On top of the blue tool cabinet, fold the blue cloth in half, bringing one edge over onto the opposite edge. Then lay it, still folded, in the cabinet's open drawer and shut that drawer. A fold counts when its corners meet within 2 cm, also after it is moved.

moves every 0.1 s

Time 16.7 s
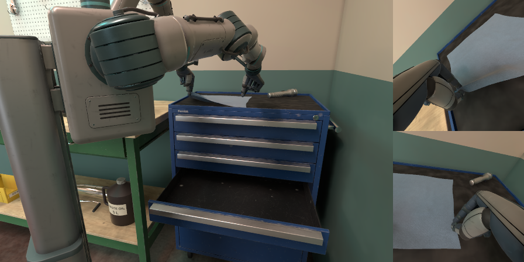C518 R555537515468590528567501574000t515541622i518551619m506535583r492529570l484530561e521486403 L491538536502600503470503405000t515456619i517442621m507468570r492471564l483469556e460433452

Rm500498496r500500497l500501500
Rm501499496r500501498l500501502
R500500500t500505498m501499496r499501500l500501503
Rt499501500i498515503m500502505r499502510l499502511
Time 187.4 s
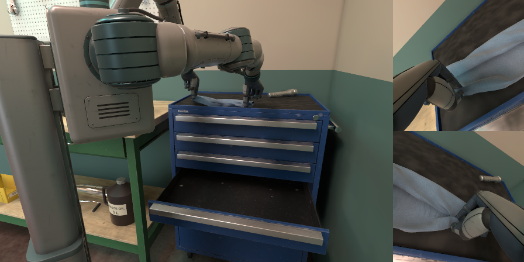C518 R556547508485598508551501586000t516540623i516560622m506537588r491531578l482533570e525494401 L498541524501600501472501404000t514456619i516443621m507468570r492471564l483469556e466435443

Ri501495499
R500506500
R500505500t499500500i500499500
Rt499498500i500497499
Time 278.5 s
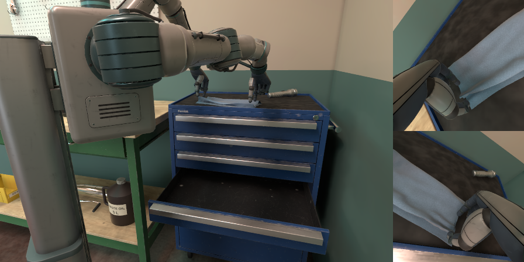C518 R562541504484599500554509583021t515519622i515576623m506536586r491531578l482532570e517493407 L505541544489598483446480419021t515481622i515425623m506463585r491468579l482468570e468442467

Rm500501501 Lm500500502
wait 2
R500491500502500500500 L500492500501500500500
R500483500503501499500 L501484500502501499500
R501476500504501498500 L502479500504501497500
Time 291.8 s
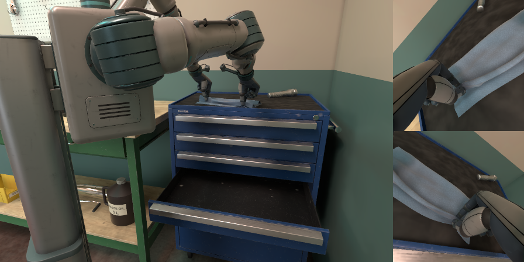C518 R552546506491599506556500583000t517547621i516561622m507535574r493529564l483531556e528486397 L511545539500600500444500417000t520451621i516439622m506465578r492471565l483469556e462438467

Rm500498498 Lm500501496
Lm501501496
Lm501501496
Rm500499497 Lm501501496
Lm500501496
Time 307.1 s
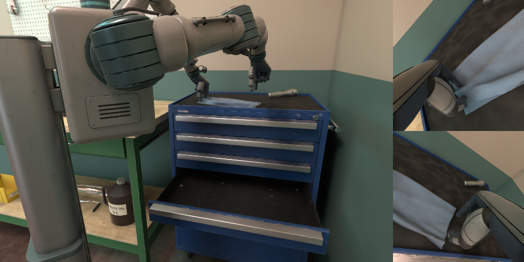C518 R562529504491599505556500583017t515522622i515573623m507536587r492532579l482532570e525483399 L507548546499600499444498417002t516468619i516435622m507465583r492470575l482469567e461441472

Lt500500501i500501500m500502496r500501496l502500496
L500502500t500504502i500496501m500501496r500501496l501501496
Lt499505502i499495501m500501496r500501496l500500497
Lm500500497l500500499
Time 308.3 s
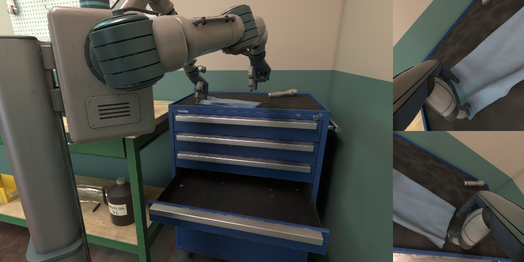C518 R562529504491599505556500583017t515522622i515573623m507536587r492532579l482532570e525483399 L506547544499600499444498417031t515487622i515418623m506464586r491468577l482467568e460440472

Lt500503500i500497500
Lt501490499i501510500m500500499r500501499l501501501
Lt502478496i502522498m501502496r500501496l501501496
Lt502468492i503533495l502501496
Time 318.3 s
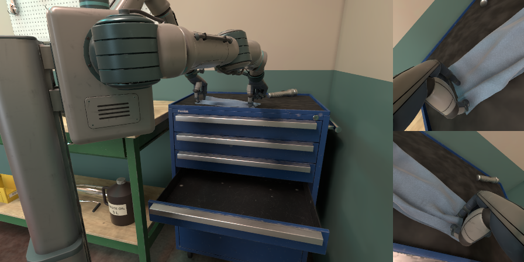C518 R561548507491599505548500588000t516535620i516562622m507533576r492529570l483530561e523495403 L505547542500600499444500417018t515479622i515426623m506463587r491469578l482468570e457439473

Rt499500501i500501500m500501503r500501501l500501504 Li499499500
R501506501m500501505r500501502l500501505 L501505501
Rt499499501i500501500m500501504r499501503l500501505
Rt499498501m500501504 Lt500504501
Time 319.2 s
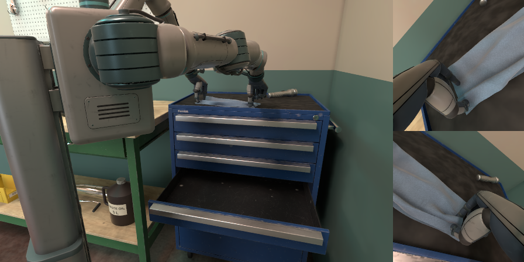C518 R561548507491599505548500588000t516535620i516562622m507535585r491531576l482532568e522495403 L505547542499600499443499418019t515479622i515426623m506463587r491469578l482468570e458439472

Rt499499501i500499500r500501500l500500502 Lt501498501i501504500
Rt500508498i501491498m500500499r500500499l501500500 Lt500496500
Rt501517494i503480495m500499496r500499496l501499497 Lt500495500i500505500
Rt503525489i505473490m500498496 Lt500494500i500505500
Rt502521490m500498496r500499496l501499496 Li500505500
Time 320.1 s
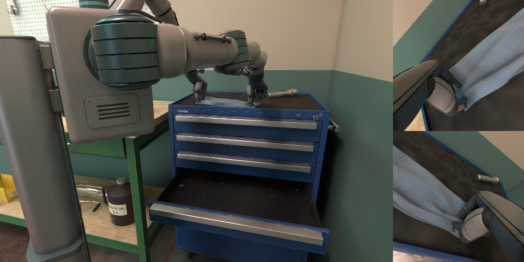C518 R561548507491599505548500588000t516541619i517557621m507533578r492529570l483531561e522495403 L505548542499600499444498418006t515472622i516436622m506463587r491469578l482468570e458439472

Ri505472487m500499496r500499496 Li500499500
Rt503526488m500499496r500500496l500500498 Lt500497500
Rm500499496r500500496 Lt500496500
Rm500500496l500500499 Lt500495500i499498500
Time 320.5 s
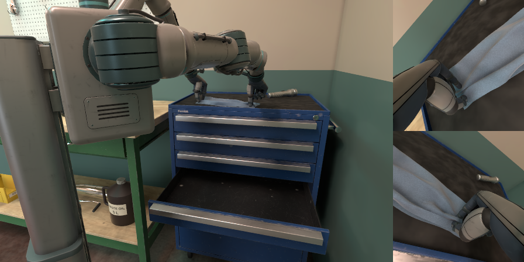C518 R561548506491599505548500588000t516543620i517558621m507532573r492528566l483531557e522495403 L505548541499600499443498418003t515468622i516436622m506463587r491469578l482468570e458439472

Rr500500497 Li499495501
Lt500496500i499493501
R501506501t503524487 L502506502t501496500
L502506502499500501500
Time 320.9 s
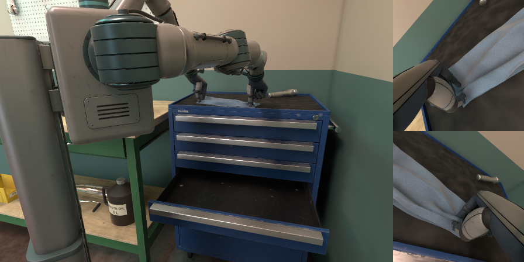C518 R561548506491599505548500588000t516543620i517558622m507533570r492528565l483531556e523495403 L505547542499600499444499417001t514464622i515432623m506463587r491469578l482468570e458439472

L501505502t500497500
Lt500497500
hold
Lt500497500
hold
L501506501t500497500
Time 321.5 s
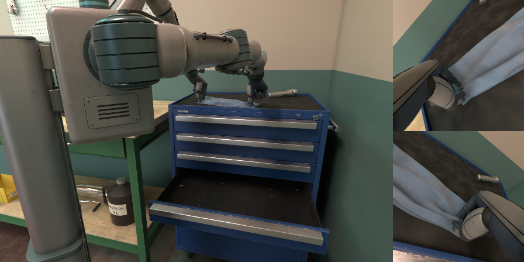C518 R561548506491599505548500588000t516543620i517558622m507533570r492528564l483531556e523495402 L505547542499600498443498418000t515460622i515431623m506463587r491469578l482468570e459439472

hold
L501505501t500497500
R502507502
Lt501498499i501507499
R501506501 Lt502487494i502519497m500502497r500501497l501500498
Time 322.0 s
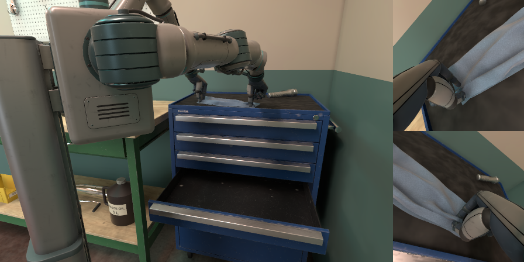C518 R561548506491599505548500588000t516543620i517558622m507533570r492528564l483531556e523495403 L505547541499600498443498418000t515459622i515431623m506463587r491469578l482468570e459439471

Lt504477488i505529492m500502496r500501496l501501496
Lt504474485i505529490m500502496l502501496
L501505501500499501500t504473485i505527489m500502496r500501496l502501496
Lt503474486m500502496r500501496l502500496
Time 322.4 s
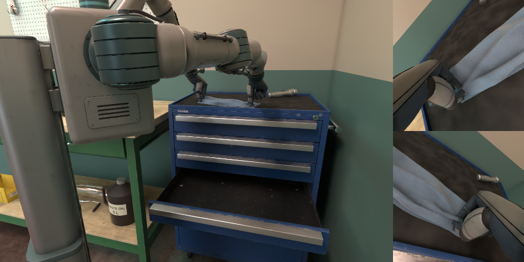C518 R561548506491599505548500588000t516543620i517558622m507533570r492528564l483531556e523495402 L505548541498600499444498417000t515456620i517440622m506463584r491470575l483469566e459439471

Lt504474486m500502496r500501496l501501496
L500506502m500502496r500501496l501501496
Lr500501496l500500496
Lm501501496r500501496
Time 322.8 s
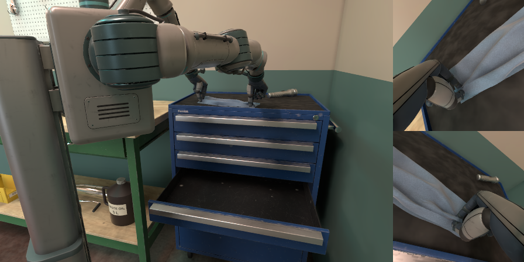C518 R561548506490599505548500588000t516543620i517558622m507533570r492528564l483531556e523495402 L505548541498600499444498417000t515456620i516440622m506464582r492471570l484470560e460439471

L501505501m501501496r500501496
Lm501501496r500500496l500499498
Lm500501496r500500496
L501506502m500501496r500500496
Lm500501496r500500496
Lm500501496
L501505501m500501496
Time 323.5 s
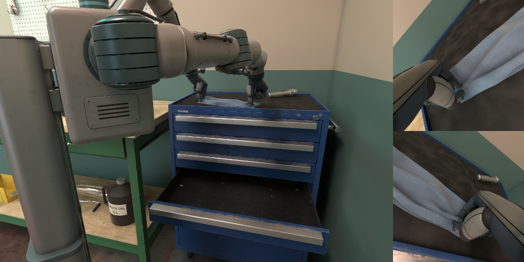C518 R561548506491599505548500588000t516543620i517558622m507533570r492528564l483531556e523495402 L505548541498600499444498417000t515456620i516440622m507464576r492471565l483469556e460439471

Lm500501497
Lm500501497
Lm500502498
hold
R501505502 Lm500501498
R501499502 L501499501m500501497
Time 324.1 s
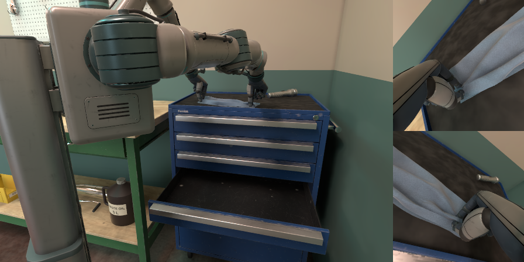C518 R561548506490599505548501588000t516543620i517558622m507533570r492528564l483531556e523495402 L505548541498600499444498417000t515455620i516439622m507466572r492471565l483469556e460439471

R501492501 L501492501
R502485501 L501485502
R501480500 L500479500
R499479499 L499478499
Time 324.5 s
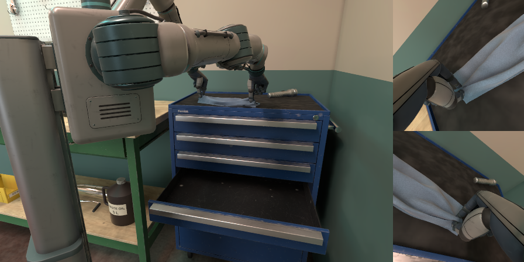C518 R561541507491599504548501588000t516543620i517558622m507533570r492528564l483531556e523492402 L505541541498600498444497417000t515455620i516439622m507467571r492471565l483469556e461437465

R499478499 L500479500
R500484500 L501484501
R501488501 L501488501
R500494501 L500493500
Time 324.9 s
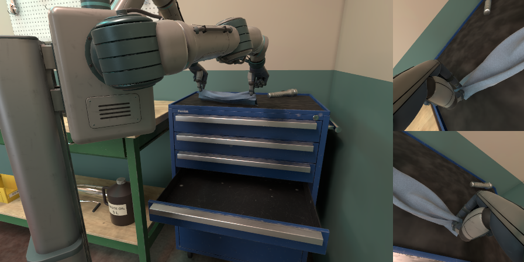C518 R561534507491599504548501588000t516543620i517558622m507533570r492528564l483531556e523488402 L505534542498600498444497417000t515455620i516439622m507467571r492471565l483469556e462435460

R500497500
hold
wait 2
R500501500
R500500500 L500499500
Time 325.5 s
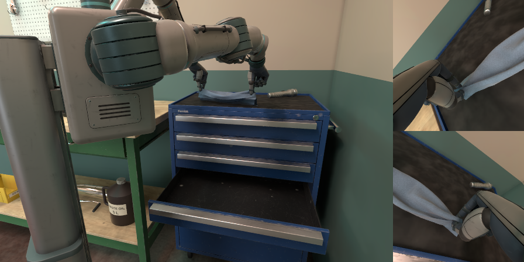C518 R561534507491599504548501588000t516543620i517558622m507533570r492528564l483531556e522488402 L505534541498600498444497417000t515455620i516439622m507467571r492471565l483469556e462435460

R501491498500499500500 L501491498498500501500
R502481497500497500500 L502481496496499503500
R505470493500495499500 L504471491494499504500
R506464489500494499500 L505465486492499505500
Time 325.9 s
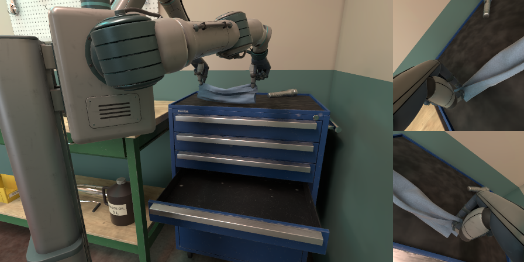C518 R563525505491600504543500590000t516543620i517558621m507533570r492528564l483531556e522485402 L506525539494599491445489417000t515455620i516439622m507467571r492471565l483469556e465435454

R510465483499494499500 L506466479489500505500e507500480
R512471479499494499500 L508471472486501506500e504500486
R515478474500494499500 L511478465484501506500
R517482470500495499500e524492469 L512483460484502506500
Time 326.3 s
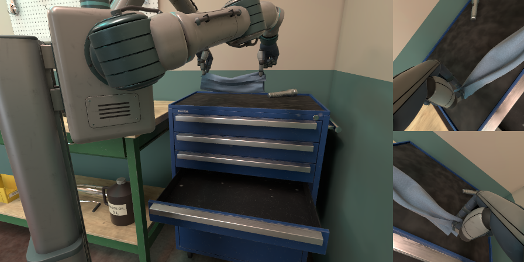C518 R569513495493600503535500594000t516543620i517558621m507533570r492528564l483531556e528479395 L510513525486595471446468422000t515455620i516440622m507467571r492471565l483469556e467435447

R517488466500496500500e524494465 L511488456484502506500
R515494463500496500500e523495462 L509493454484502505500
R512499462500496499500 L507499452489503505500
R508503462499496500500 L505504451494503506500e488493485
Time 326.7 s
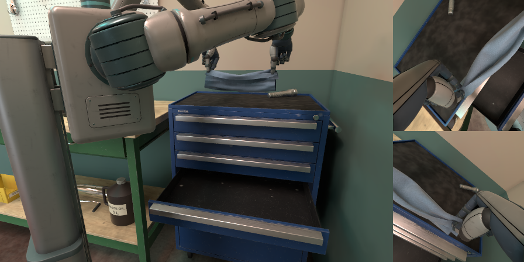C518 R575511480494600502530500595000t516543620i517558621m507533570r492528564l483531556e539476378 L514511505478587455447451431000t515456620i516440622m507467570r492471565l483469556e465434442

R506508462499496500500 L503509451497502506500e482490489
R504512463500497500500 L501513453498502506500e481490493
R503516464500497500500 L500517454498503506500e483492496
R503519465499496500500 L500519456499503505500e486494500
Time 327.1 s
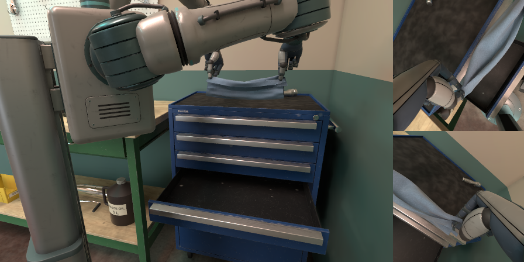C518 R578516464495600502525500597000t517543620i517558621m507533570r492528564l483531556e545478361 L515516484469583454449445434000t515456621i516440622m507467570r492471565l483469556e458430438

R503523469499497500500 L500523461499502503500e490495502
R502527472500498500500 L499528466e493496505
R500531479500498500500 L498531476501500495500e492497503
R500533485 L497532483503499489500
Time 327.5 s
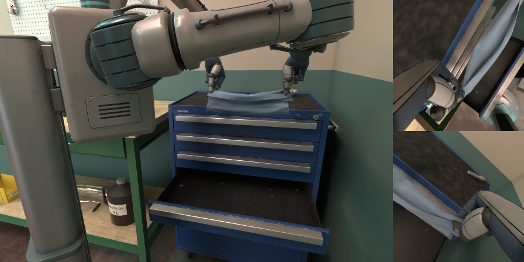C518 R579529453495600501522500598000t517543620i517558621m507533570r492528564l483531556e548483348 L516529471472585455447447434000t515456621i516440622m507467570r492471565l483469556e454428438

R499534490 L495533489503498486500
R499534493 L495533493503498487500
R499536495e501516493 L496534496503498487500
R499535496e501516495 L498535497503498487500
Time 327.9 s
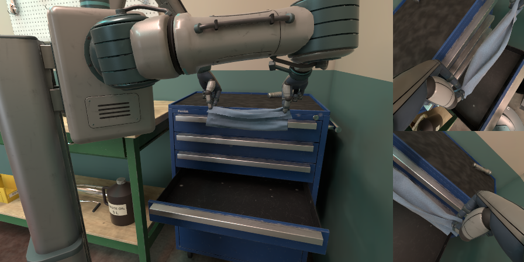C518 R578544450495600501522500598000t517543620i517558621m507533570r492528564l483531556e549488345 L515543468490591459439462430000t515456621i516440622m507467570r492471565l483469556e453428441

R499535497e501514498 L497536497503498487500
R499535498e501514500 L497535497503498487500
R499536498e501515500 L497534498503498487500
R499536499 L497535499503498488500t504474486
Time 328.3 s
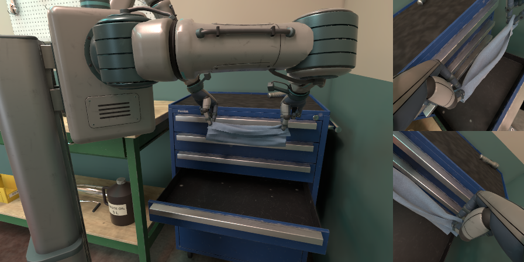C518 R578559449495600501522500598000t517543620i517558621m507533570r492528564l483531556e549495344 L515559467508593463435477427000t515455620i516440622m507467570r492471565l483469556e455432459

R500538500 L498538500504496492500e523528542
R500540501 L500540500506493496500e535530521
R501542502 L501541501507491500500e544531498
R502543503 L502542502508491504500e548532483
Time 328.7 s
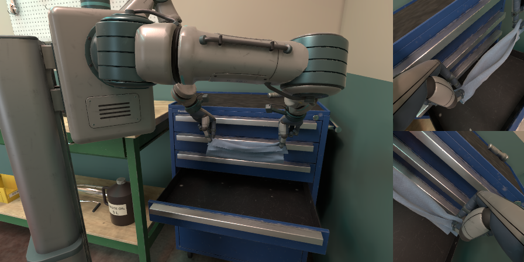C518 R578577450495600501522501598000t517543620i517558621m507533570r492528564l483531556e549502347 L515577467514595473442485420000t515455620i516439622m507467571r492471565l483469556e468444469

R502545504 L502544504509490505500e547535476
R502544506 L502544505509490505500e542538474
R501544507 L502543506508490505500e537540473
R502543507 L503543505508490505500e530541481
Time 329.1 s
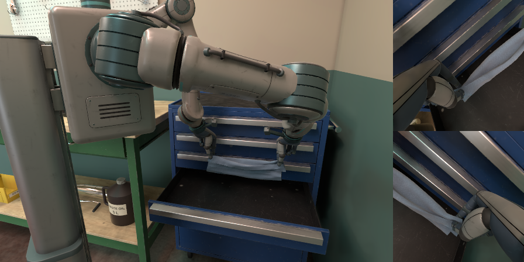C518 R579596452494600501522501598000t517543620i517558621m507533570r492528564l483531556e546513354 L516596470509599486456491411000t514455620i516439622m507467571r492471565l483469556e487460460

R502544506 L503543504508490505500e523545491
R502544506 L503543504508490505500e517547501
R501538506 L502538504507492505500e512542504
R501532505 L501532503506493504500e507536507
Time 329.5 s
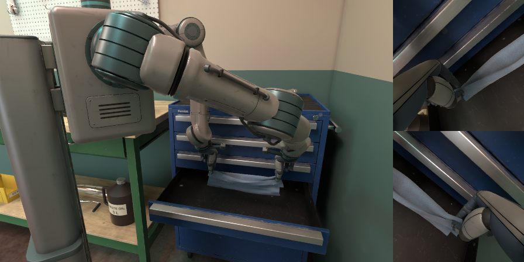C518 R580613455494600501522501598000t517543620i517558621m507533570r492528564l483531556e540525364 L516613472502600497469497405000t514455620i516439622m507467571r492471565l483469556e495479459

R501521503 L501521502504495503500e503526507
R500512501 L501512501502497502500
R501505500 L501504501501499500500
L500501500
